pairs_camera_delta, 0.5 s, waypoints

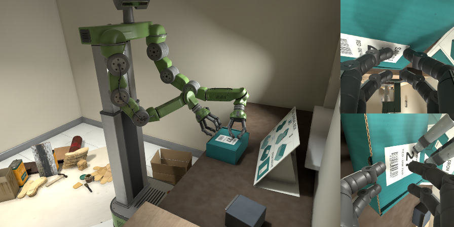R 264 96 1338, 64 76 -11, 52 -54 -65, 30, tips 18 -23 146, 18 23 146, -18 23 146, -18 -33 147. L 372 127 1292, -20 94 -28, 93 9 -36, 13, tips 18 15 147, 18 -14 147, -18 -14 147, -18 14 147. Base. Camera 768, -5 -91 -40

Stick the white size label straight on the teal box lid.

R: position x=-14 y=-7 z=+7 rotation rx=+0.1 ry=+0.1 rz=+0.3 grip=-1 index index_x=+0 index_y=+0 index_z=+0 middle middle_x=+0 middle_y=+0 middle_z=+0 ring ring_x=+0 ring_y=+10 ring_z=-1 | L: position x=+0 y=+6 z=+3 rotation rx=+0.3 ry=-0.2 rz=+0.5 grip=+8 thumb thumb_x=+2 thumb_y=+7 thumb_z=+3 index index_x=+0 index_y=-1 index_z=+1 middle middle_x=+0 middle_y=+0 middle_z=+0 ring ring_x=+0 ring_y=+0 ring_z=+0 | base forward=+0 left=+0 turn_left=+0.0
